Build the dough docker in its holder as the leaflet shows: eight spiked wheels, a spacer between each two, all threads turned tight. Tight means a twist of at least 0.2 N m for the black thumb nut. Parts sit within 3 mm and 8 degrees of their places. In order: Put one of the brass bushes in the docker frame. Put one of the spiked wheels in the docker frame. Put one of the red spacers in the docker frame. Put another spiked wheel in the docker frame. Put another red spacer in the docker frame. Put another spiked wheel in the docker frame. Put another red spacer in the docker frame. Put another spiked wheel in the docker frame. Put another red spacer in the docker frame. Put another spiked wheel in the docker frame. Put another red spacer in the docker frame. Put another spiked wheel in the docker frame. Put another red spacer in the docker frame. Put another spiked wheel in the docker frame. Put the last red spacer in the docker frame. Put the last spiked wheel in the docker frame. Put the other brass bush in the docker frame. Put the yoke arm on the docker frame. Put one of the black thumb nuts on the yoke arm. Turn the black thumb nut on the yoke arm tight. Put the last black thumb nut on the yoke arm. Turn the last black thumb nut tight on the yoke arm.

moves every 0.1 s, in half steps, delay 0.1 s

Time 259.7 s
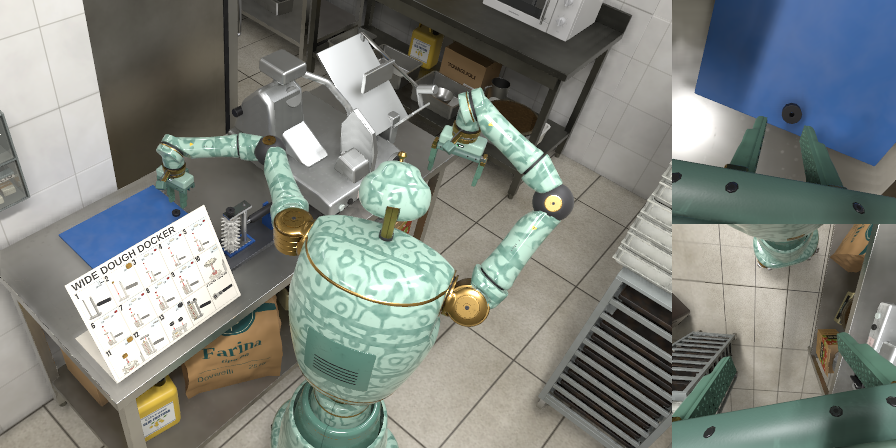C545 R605765563500600501409499540110e654740518 L412864618501600500413501550037e483799614

hold
hold
L500500498
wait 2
L500508498
L500520498
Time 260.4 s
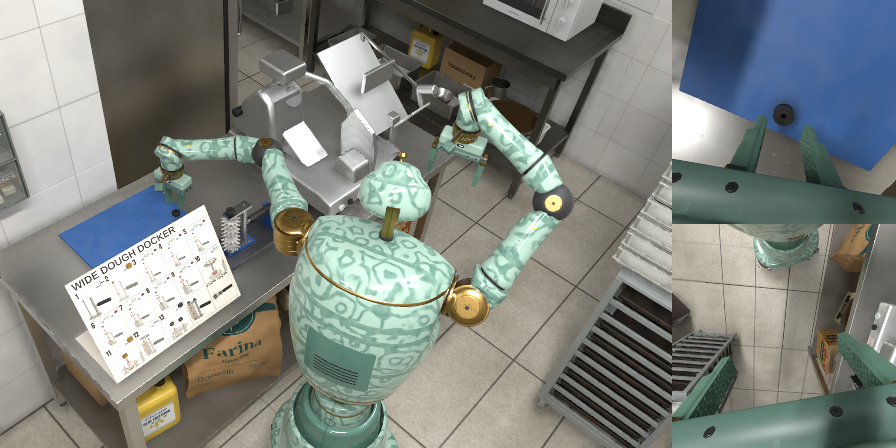C545 R605765563500600501409500540110e654740518 L411864618501600500413501550037e483800614

L499534496
L499542496500500502500
L499536496
L500526498
L500514498
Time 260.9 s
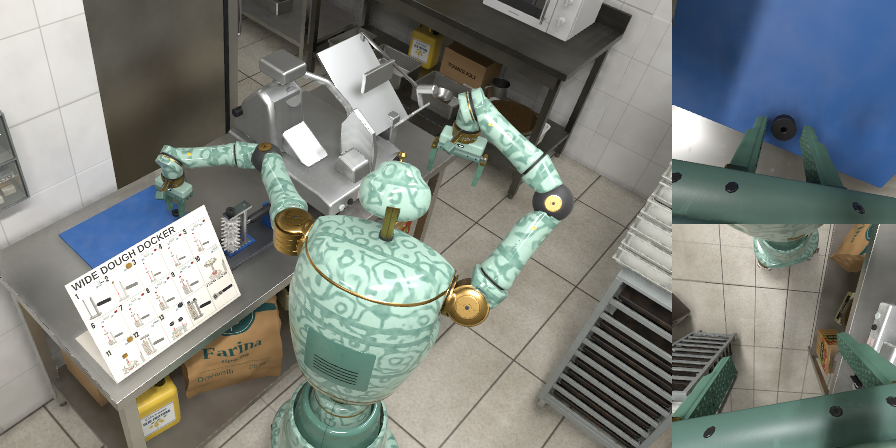C545 R605765563500600501409500540110e654740518 L411873618500600500413500550037e482806614

L500506500
hold
hold
L500500498500500500484
hold
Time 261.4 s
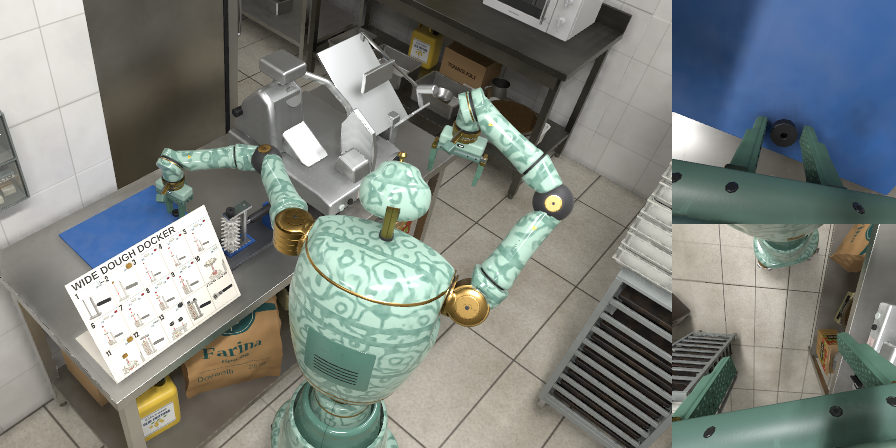C545 R605765563500600501409500540110e654740518 L411875618500600500413500550032e482806614

hold
L500498500
hold
L500498500500500500495
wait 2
L502486498500498500500
L502472498500494500500
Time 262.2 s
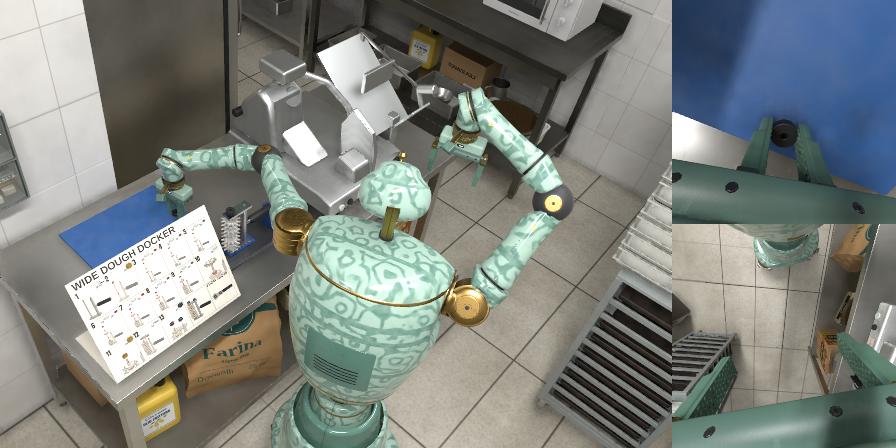C545 R605765563500600501409500540110e654740518 L411874618500600500413500549025e482806614

L509452495500492500500
L517440491500490500500
L527438488500482500500
L534442487500474498500
L548436481500470498500
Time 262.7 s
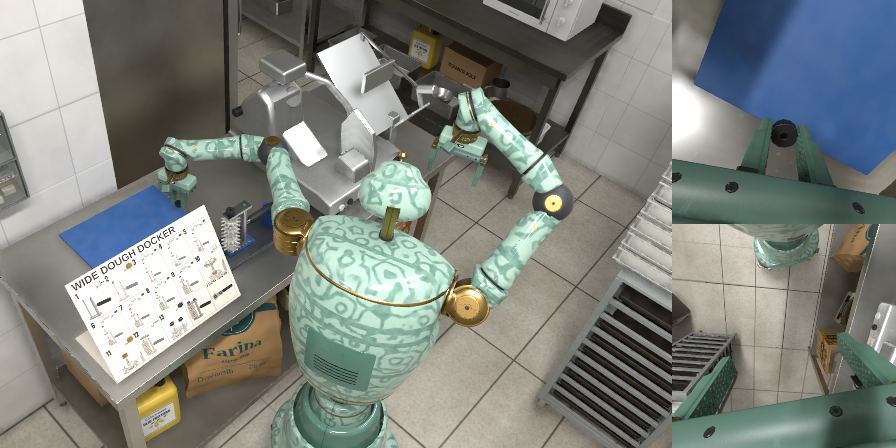C545 R605765563500600501409500540110e653740518 L416860616500600500407500537025e489797616

L561428475500468500500
L569422472500466500500
L569420472500464498500
L568420470500464498500
L568424470500466498500
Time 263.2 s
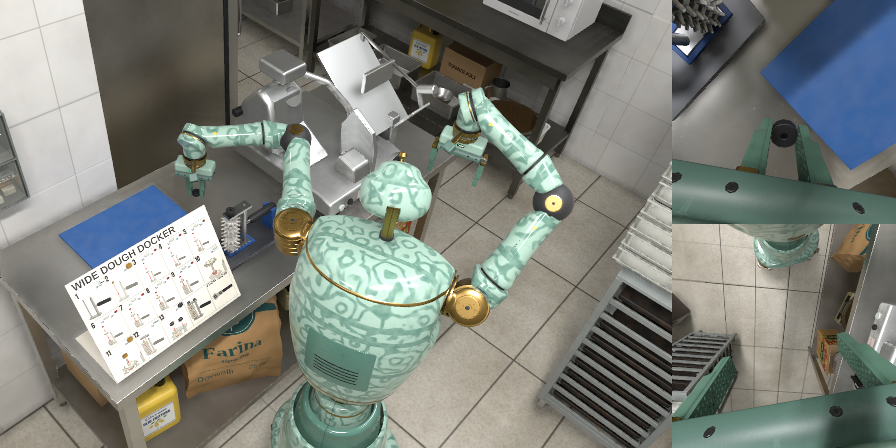C545 R605765563500600501409500540110e653740518 L433840610499600501400499507025e506783615

L567436472500466498500
L565450472500466498500
L574464469498472498500
L586474465498480498500
L592490464500486498500
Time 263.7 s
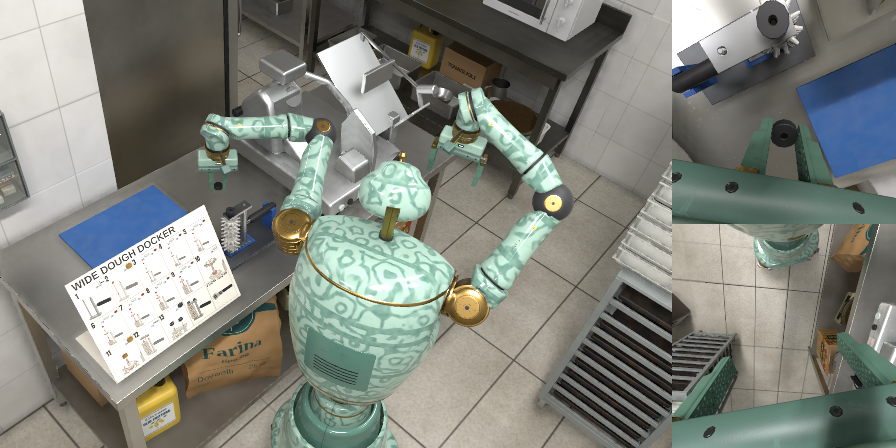C545 R605765563500600501409500540110e653740518 L452828602499600500402499481025e525776610

L586502465500488498500
L563508473498490498500
L540506482498494498500
L519504491
hold
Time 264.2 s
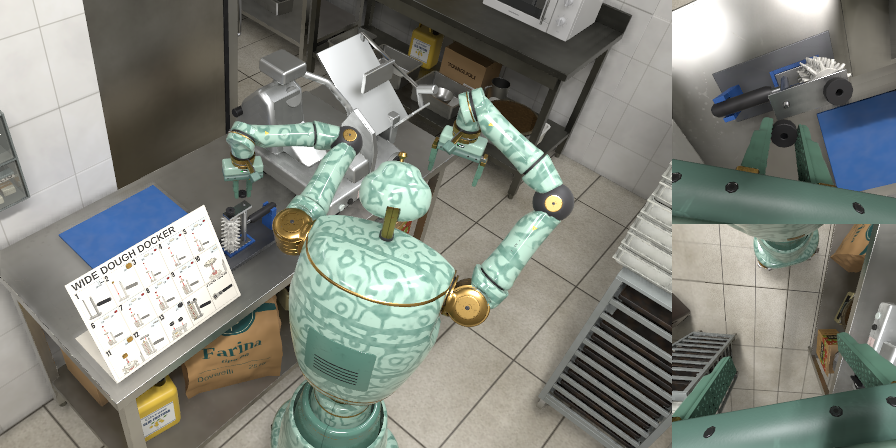C545 R605765563500600501409500540110e653740518 L467829597500600500404500474025e539777605

hold
hold
L502500488
L504500475
L506504473
L505508479
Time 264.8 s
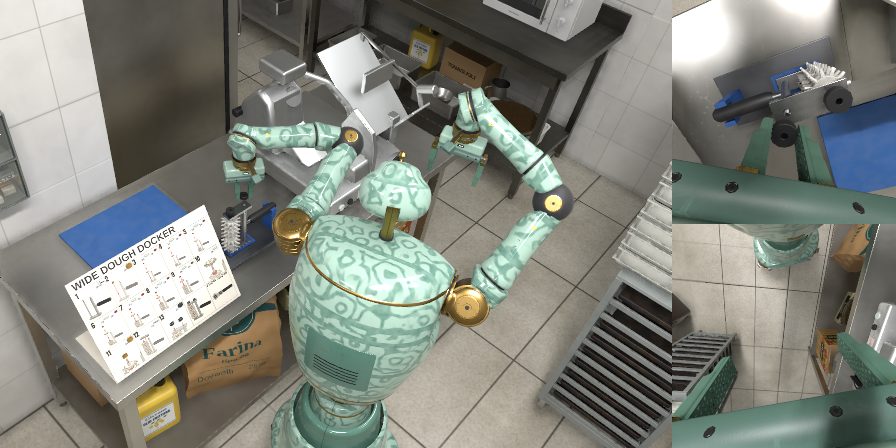C545 R606765563500600501409500540110e654740518 L468829594500600500404500474025e539778605

L502506490
hold
hold
hold
L500502498
L500504498
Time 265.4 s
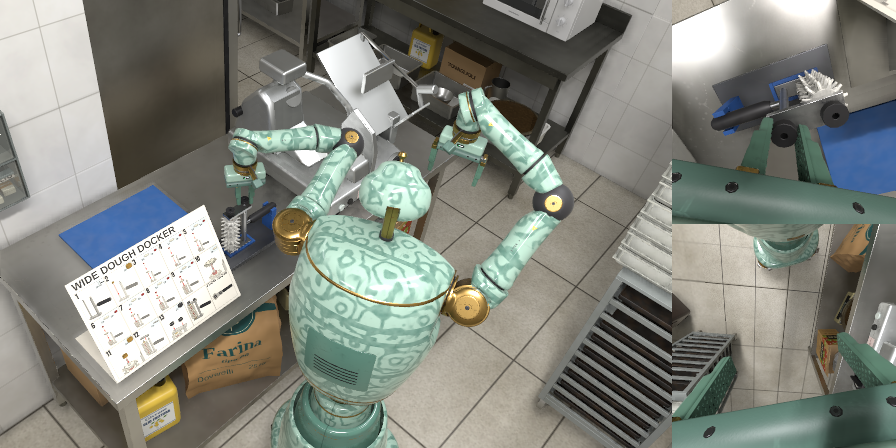C545 R605765563500600501409500540110e654740518 L468830592500600500404500474025e539779606

L498506498
L498506500
L500508500
L500498498
L500496498
